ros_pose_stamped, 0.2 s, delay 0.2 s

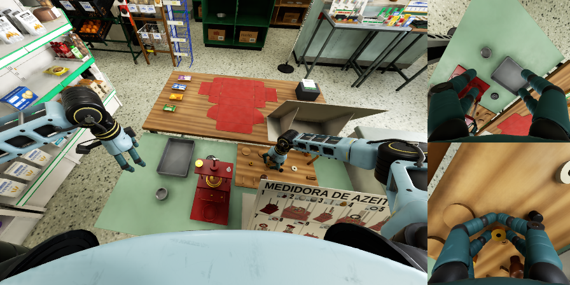R 449 -319 24, 0 0 -100, -82 -57 0, 0, tips 18 -10 127, 19 4 125, -19 19 131, -19 -19 131. L 359 269 296, 0 0 -100, 87 50 0, 72, tips 19 44 131, 19 -44 131, -19 -44 131, -19 44 131. Base. Camera 124 -2 730, 55 -1 -84, -2 -100 0
right_pose: {position: {x: 0.4492, y: -0.3193, z: 0.0236}, orientation: {x: 0.886, y: -0.464, z: -0.001, w: 0.001}}
right_gripper: {position: 0.0000}
right_thumb: {thumb_x: 0.0185, thumb_y: -0.0099, thumb_z: 0.1273}
right_index: {index_x: 0.0186, index_y: 0.0039, index_z: 0.1252}
right_middle: {middle_x: -0.0186, middle_y: 0.0189, middle_z: 0.1309}
right_ring: {ring_x: -0.0186, ring_y: -0.0190, ring_z: 0.1306}
left_pose: {position: {x: 0.3594, y: 0.2688, z: 0.2956}, orientation: {x: -0.502, y: -0.865, z: -0.001, w: 0.001}}
left_gripper: {position: 0.0722}
left_thumb: {thumb_x: 0.0186, thumb_y: 0.0442, thumb_z: 0.1311}
left_index: {index_x: 0.0186, index_y: -0.0442, index_z: 0.1311}
left_middle: {middle_x: -0.0186, middle_y: -0.0441, middle_z: 0.1310}
left_ring: {ring_x: -0.0186, ring_y: 0.0440, ring_z: 0.1307}
base: {forward: 0.0000, left: 0.0000, turn_left: 0.000}

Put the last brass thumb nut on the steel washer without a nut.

right_pose: {position: {x: 0.4490, y: -0.3188, z: 0.0323}, orientation: {x: 0.886, y: -0.464, z: -0.001, w: 0.001}}
right_thumb: {thumb_x: 0.0185, thumb_y: -0.0084, thumb_z: 0.1265}
right_index: {index_x: 0.0186, index_y: 0.0018, index_z: 0.1246}
right_middle: {middle_x: -0.0186, middle_y: 0.0009, middle_z: 0.1235}
right_ring: {ring_x: -0.0186, ring_y: -0.0012, ring_z: 0.1233}
left_pose: {position: {x: 0.3592, y: 0.2687, z: 0.2957}, orientation: {x: -0.502, y: -0.865, z: 0.000, w: 0.000}}
left_gripper: {position: 0.0719}
left_thumb: {thumb_x: 0.0186, thumb_y: 0.0441, thumb_z: 0.1311}
left_index: {index_x: 0.0186, index_y: -0.0439, index_z: 0.1311}
left_middle: {middle_x: -0.0186, middle_y: -0.0438, middle_z: 0.1310}
base: {forward: -0.0001, left: -0.0002, turn_left: 0.000}
